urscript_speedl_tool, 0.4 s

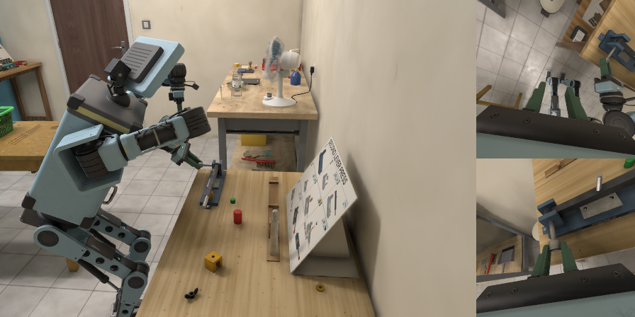R -180 674 1361, 72 69 11, -9 26 -96, 21. L -276 522 1563, 3 98 -19, 17 -19 -97, 39. Base. Camera 732, 0 43 90, 100 1 0

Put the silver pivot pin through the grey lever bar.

speedl(in_tool([0.059, 0.001, 0.060, 0.00, 0.00, 0.00]), a=5) # right
rq_move(228) # right
speedl(in_tool([0.000, 0.000, 0.000, 0.00, 0.00, 0.00]), a=5) # left
rq_move(165) # left
set_base([0.000, 0.000, 0.000])
